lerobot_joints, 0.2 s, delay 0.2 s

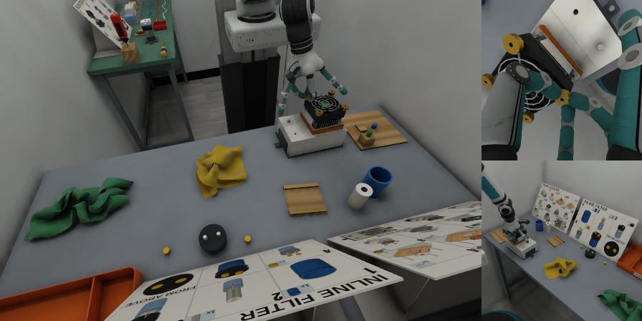R joints -4 9 144 41 17 152, 422 79 149, 21 21 -95, -97 13 -19, 14, tips 0 -14 130, 95 -31 142, 13 8 131, -1 15 132, -99 -32 140. Torso joints 774. Base. Camera 979 -235 578, -64 9 -76, 20 98 -6
{"j1.pos": -4.5, "j2.pos": 9.0, "j3.pos": 144.3, "j4.pos": 40.8, "j5.pos": 17.3, "j6.pos": 152.4, "grip.pos": 9, "thumb_x.pos": 0.0, "thumb_y.pos": -14.4, "thumb_z.pos": 129.9, "index_x.pos": 95.3, "index_y.pos": -31.0, "index_z.pos": 142.1, "middle_x.pos": 12.7, "middle_y.pos": 8.5, "middle_z.pos": 130.5, "ring_x.pos": -0.7, "ring_y.pos": 15.2, "ring_z.pos": 131.7, "little_x.pos": -99.2, "little_y.pos": -32.5, "little_z.pos": 140.5, "t1.pos": 774.0, "forward.pos": 0.0, "left.pos": 0.0, "turn_left.pos": 0.0}

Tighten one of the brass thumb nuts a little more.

{"j1.pos": -4.3, "j2.pos": 9.3, "j3.pos": 144.3, "j4.pos": 41.3, "j5.pos": 17.4, "j6.pos": 166.6, "grip.pos": 0, "thumb_x.pos": 0.0, "thumb_y.pos": 1.4, "thumb_z.pos": 116.5, "index_x.pos": 88.8, "index_y.pos": -29.1, "index_z.pos": 145.3, "middle_x.pos": -2.5, "middle_y.pos": -0.6, "middle_z.pos": 118.4, "ring_x.pos": 2.5, "ring_y.pos": -3.6, "ring_z.pos": 118.1, "little_x.pos": -100.2, "little_y.pos": -32.6, "little_z.pos": 140.0, "t1.pos": 773.9, "forward.pos": 0.1, "left.pos": -0.2, "turn_left.pos": 0.0}
